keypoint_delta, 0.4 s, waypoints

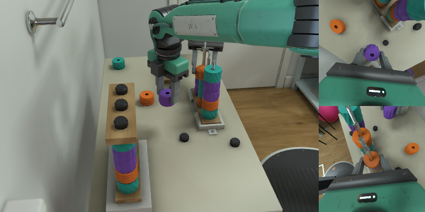R 131 507 874, -13 70 -70, -98 0 17, 47. L 14 493 721, -1 100 0, 65 0 -76, 47. Base. Camera 616, -1 59 80, 100 2 0

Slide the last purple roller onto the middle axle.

R501502508517499497484499503 L545442531498501510504501489 B500500500
